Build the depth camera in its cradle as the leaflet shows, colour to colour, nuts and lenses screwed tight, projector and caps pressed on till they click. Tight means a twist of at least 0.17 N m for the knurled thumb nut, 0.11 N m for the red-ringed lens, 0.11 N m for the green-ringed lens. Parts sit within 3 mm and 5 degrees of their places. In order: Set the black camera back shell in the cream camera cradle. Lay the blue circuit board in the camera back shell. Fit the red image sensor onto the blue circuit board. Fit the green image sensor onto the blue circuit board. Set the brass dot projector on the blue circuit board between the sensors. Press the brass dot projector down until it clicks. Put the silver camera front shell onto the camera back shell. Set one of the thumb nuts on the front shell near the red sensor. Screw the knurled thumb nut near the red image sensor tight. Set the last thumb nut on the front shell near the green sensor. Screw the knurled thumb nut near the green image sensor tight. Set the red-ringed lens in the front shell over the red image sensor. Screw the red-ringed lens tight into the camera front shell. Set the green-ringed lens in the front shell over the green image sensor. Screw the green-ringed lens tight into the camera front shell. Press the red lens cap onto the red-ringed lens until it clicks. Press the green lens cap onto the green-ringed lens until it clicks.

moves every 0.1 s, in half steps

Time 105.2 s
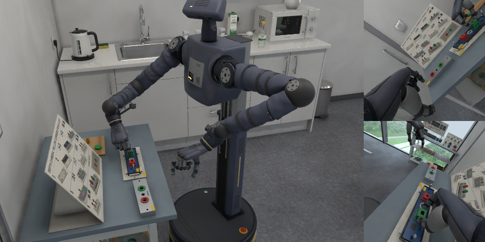C528 R436712572525597506523500403010t515529624i515562625m506545562r490542556l478542551e435674668 L499695504478594475596526514042t515493624i515414625m506457575r490460566l479461560e593608494

R499504502
R498504501
hold
R502502499
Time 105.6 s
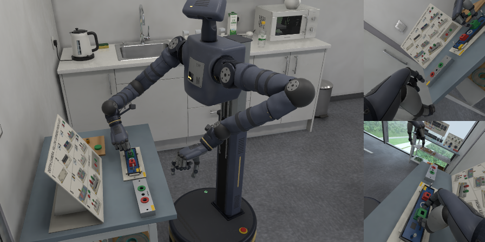C528 R436713572525597507524501403010t515529624i515562625m506545562r490542556l478542551e435674668 L499695504478594475596526514042t515493624i515414625m506457575r490460566l479461560e593608494

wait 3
R501500502
hold
R498502501
hold
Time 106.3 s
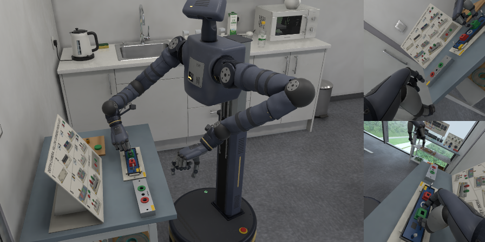C528 R436713572525597507524501403010t515529624i515562625m506545562r490542556l478542551e435674668 L499695504478594475596526514042t515493624i515414625m506457575r490460566l479461560e593608494

R499502498
hold
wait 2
R501502502
R501506502
